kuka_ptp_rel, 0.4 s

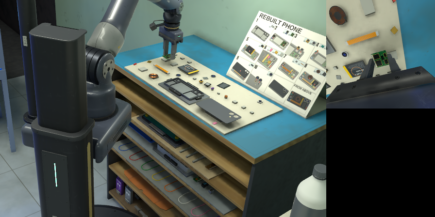R joints 12 52 67 1 61 23, 598 -111 54, 1 1 -100, 58 81 1, 40. Torso joints 512. Base. Camera -1205 -588 879, 83 23 -51, 29 -95 6

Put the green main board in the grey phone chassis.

PTP_REL {A1 7.33, A2 -7.91, A3 14.37, A4 -0.46, A5 -6.41, A6 -7.14}
GRIP(32.4)
